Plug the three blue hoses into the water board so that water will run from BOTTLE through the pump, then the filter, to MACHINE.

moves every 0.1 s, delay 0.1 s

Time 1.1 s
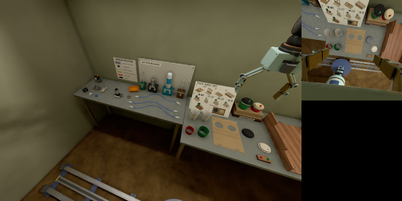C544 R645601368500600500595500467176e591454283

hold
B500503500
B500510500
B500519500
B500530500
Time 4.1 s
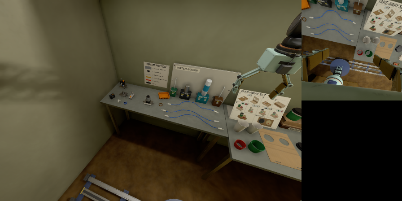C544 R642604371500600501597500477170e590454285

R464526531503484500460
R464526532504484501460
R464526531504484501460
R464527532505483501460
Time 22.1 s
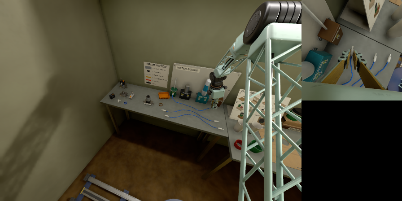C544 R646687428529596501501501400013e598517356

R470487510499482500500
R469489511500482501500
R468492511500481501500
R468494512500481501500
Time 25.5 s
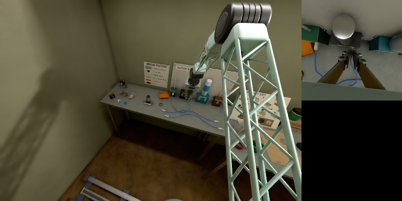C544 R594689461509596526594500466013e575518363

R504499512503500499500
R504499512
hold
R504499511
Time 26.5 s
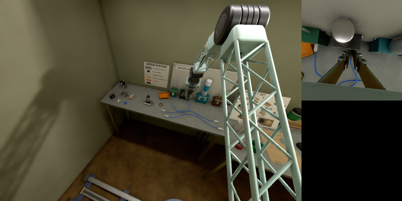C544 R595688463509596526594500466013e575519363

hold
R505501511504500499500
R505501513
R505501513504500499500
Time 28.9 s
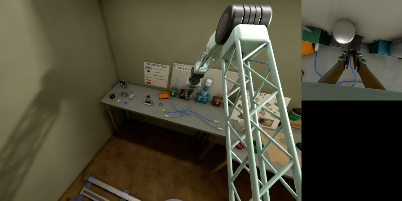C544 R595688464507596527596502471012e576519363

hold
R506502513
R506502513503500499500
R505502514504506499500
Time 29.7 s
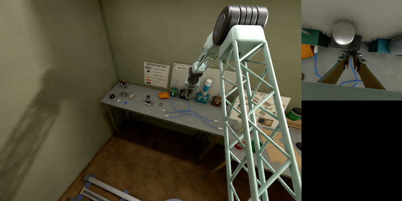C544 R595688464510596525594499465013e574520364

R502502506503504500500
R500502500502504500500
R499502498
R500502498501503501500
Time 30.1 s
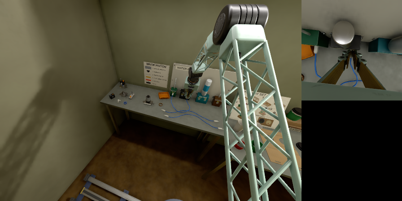C544 R595688463512595527593499463013e573519363

hold
hold
R500501499500501499510
R500500500
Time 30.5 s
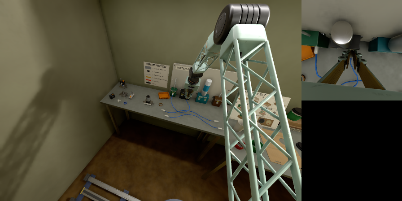C544 R595688463511596527592500462012e574519363

R500500500
hold
hold
hold
hold
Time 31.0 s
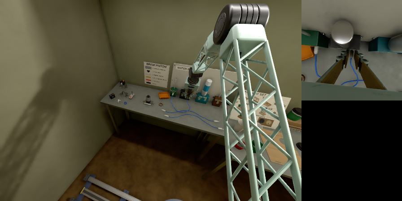C544 R595688463511596526592500462023e574519363

R497503492500499500500
R495506483500497500500
R493507479500496500500
R494506481500497500500
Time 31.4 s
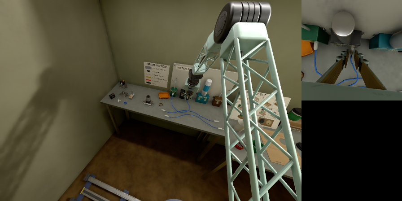C544 R593689458510596527593500464023e574518362

R496504488
hold
hold
hold
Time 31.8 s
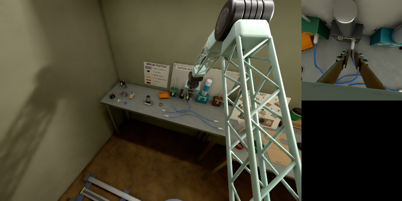C544 R592691454510596527594500466023e573515361

R500500499
hold
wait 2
R500500500500499500477
hold
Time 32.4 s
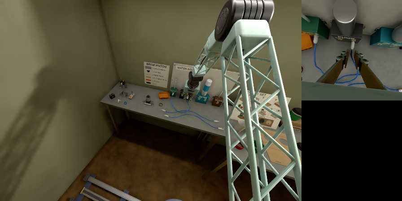C544 R592691454510596527594500466023e573515361

hold
hold
hold
hold
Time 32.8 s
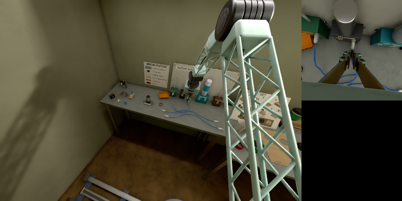C544 R592691454509596527594500467005e573515361

hold
hold
R501500502
R502500505
R502500507
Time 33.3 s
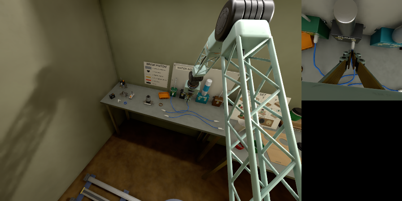C544 R592691454509596527594500467004e573516361

R503499509
R504499510
R504499512
R504499513
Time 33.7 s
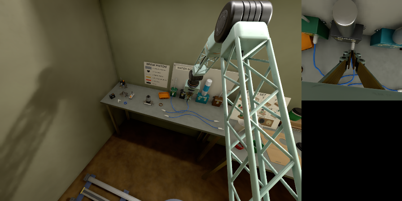C544 R593691455509597524594500467004e574517362

R505499515
hold
R505499515
hold
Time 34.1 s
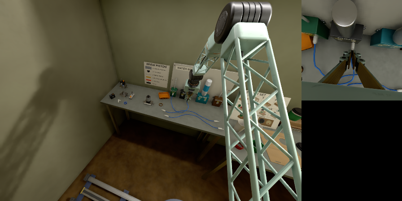C544 R593691455508597523594500467004e574518363

hold
R505498515
R505497515
hold
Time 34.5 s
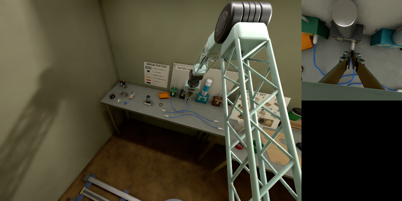C544 R592691455508597523594500467004e574518363

R505496515
hold
hold
hold
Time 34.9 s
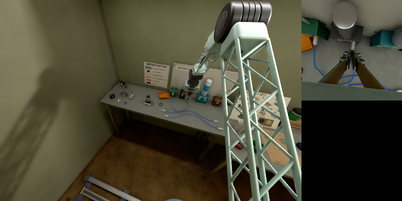C544 R593690456508597524594500467005e574518362

R502499504504500499500
R500500499
R499500498
hold
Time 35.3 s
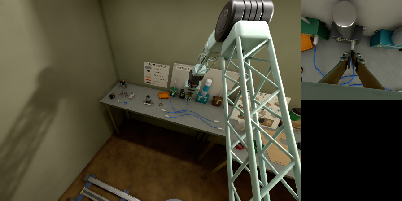C544 R592690456509596527594500467004e574516361

hold
hold
R501501501
hold
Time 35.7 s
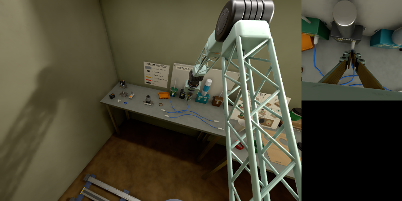C544 R592691455509596527594500467004e574516361

R500501500
R499501498
hold
hold
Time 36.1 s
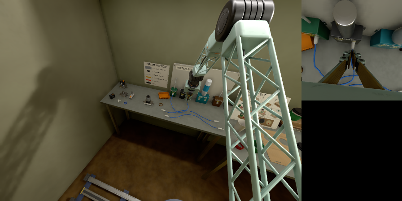C544 R592691455509596527594500467004e574516361

R500501499500500500531
R500501500
hold
hold
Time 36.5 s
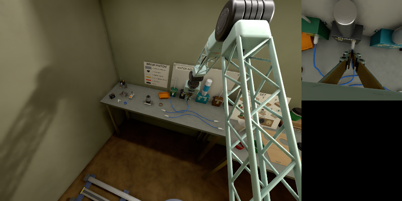C544 R592691455509596528594500467008e574516361

hold
hold
hold
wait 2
R499486496
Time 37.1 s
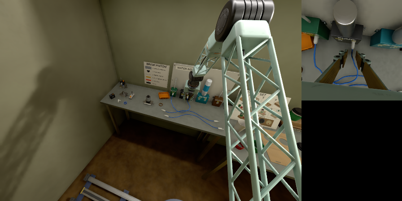C544 R592691455509596527594500467036e574516361

R498473491500501500500
R499472484500506500500
R502484480499512500500
R508491475499516500500
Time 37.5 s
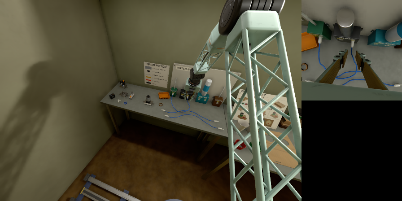C544 R592682452510595528593501464036e573508357

R515491471499517500500
R520494471499518500500
R522497472498518500500
R523498473498518500500
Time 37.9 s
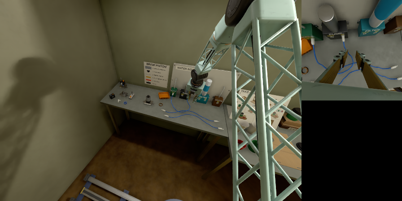C544 R597679440516596525582501442036e573502352

R525498474499519500500
R525500474499519499500
R525502475499518499500
R526503476498518499500
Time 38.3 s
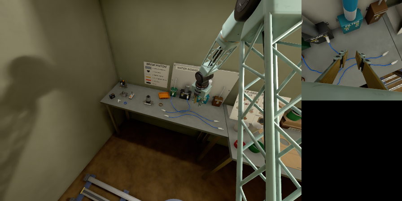C544 R609678427522596519560502420036e578498348

R527503476498518500500
R526503477499518500500
R527503476499518499500
R526505477499518499500
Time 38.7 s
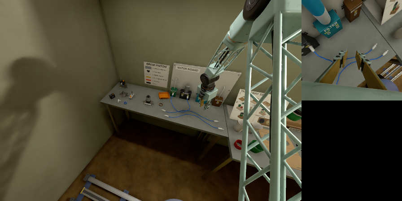C544 R619679418525596512540501408036e583498347

R526506477499518499500
R526507476499518499500
R526507477499518499500
R526509478499518499500
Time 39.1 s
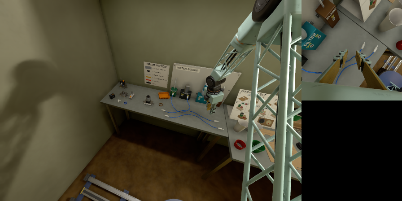C544 R630681408528596505514501401036e589499346

R524511479499517500500
R520512482499515500500
R515510487500512499500
R507506493
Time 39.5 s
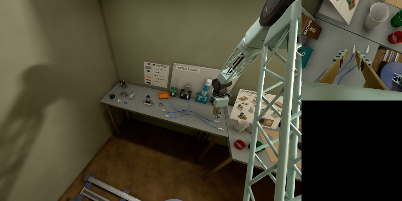C544 R640686399527596497489500401036e597502346

hold
R500500500499500499500
hold
hold
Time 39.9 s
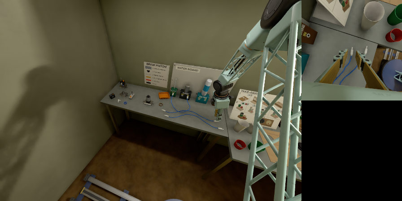C544 R642687397528596496483501401036e598503346

R500500500500500500500
hold
hold
R499513499500498500500
R499525499500497500500
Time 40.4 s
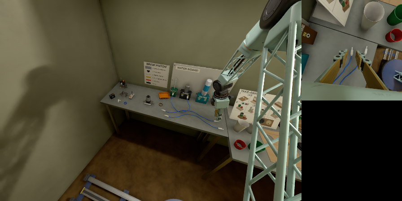C544 R642688397528596496484500401036e598504347

R500527499
R500518499500499500500
R499510500
R500506501
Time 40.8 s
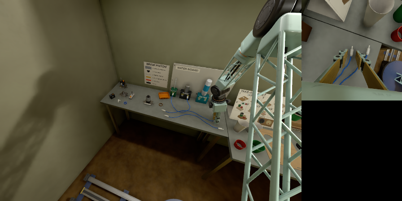C544 R642698397528596496486500401036e600511351

R500503500
hold
hold
hold
hold
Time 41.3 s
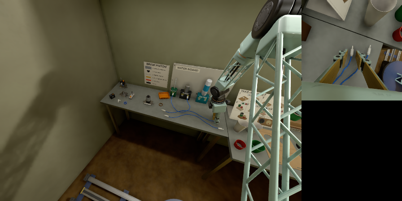C544 R642699397528596496486500401036e600512352

hold
R500500500500500500464
hold
hold
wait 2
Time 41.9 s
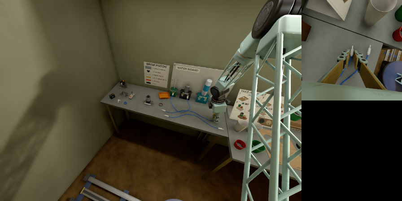C544 R642699397528596496486500401014e600512352

hold
hold
hold
R500490501500496500500
R501481501500492500500
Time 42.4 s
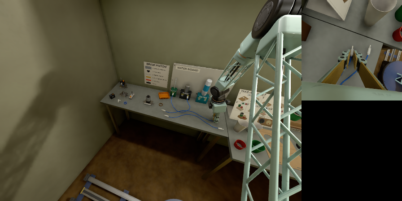C544 R642699397528596496487500401013e600512352

R502476502500487500500
R504478505500484500500
R505479508500483501500
R506480510500483501500
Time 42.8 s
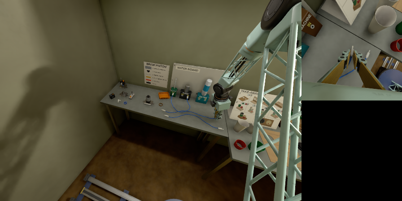C544 R643689399529596502508500400013e599504346

R507484513500482500500
R509486515500482500500
R510488517500482500500
R511492518501482500500
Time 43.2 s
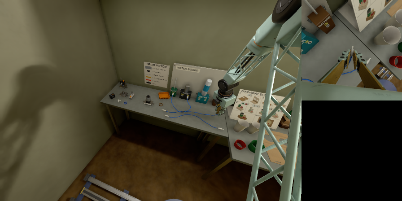C544 R646682404527596509534500406013e601499342

R512495520501482500500
R512497520501482500500
R512500520501482500500
R512502519501482500500
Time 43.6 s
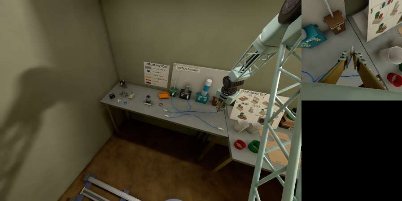C544 R651680413523596516557500418013e605500340

R511504519501482500500
R510505519501482500500
R510507519502483499500
R509509518502483500500
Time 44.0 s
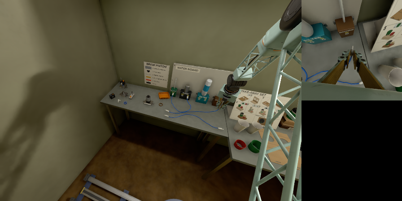C544 R656682421518596521577500436013e610504342

R508509517501482500500
R508510516501482500500
R506511514501485500500
R505510512501488500500
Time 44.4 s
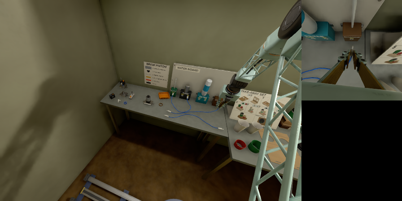C544 R659686428512596525591500458013e615510344

R502506507501492500500
R501503503
R500500500501499500500
hold
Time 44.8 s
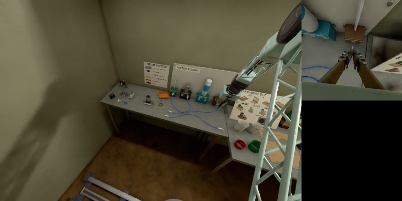C544 R660689431509596527594500466013e618514345

hold
hold
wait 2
R501500505
R503500510501500499500
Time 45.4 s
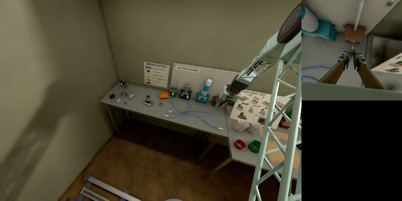C544 R660689431509596527594500467013e618514345

R504500511
R503499510
R503500509
R503501508
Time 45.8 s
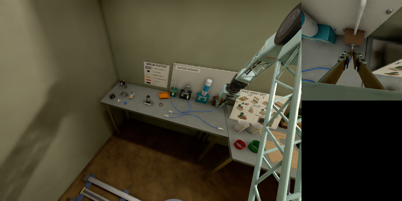C544 R662688435510596527594500466013e618516346

R503499509502500499500
R504498510
R504498510503500499500
R504497512
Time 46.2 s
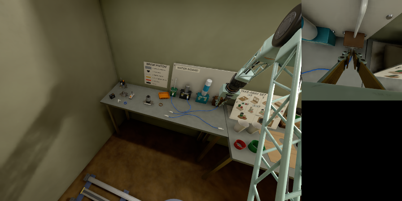C544 R662689437510596527594500467013e618517348

R504497511504500499500
hold
hold
R501499503501500499500
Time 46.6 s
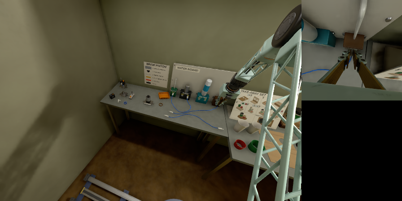C544 R663688439510595528594500467013e619518348

R500500499499500499500
R499500498
R499500498500500501500
hold
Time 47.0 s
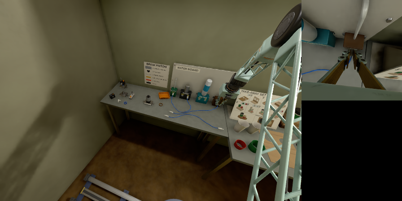C544 R663688438511595528594499467013e618517348

hold
R500500498500500499522
R500500498499500500500
R500500499499500501500
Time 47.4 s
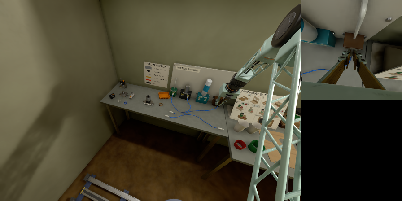C544 R663688438510595528594499467013e618517347

hold
hold
hold
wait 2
R498490496
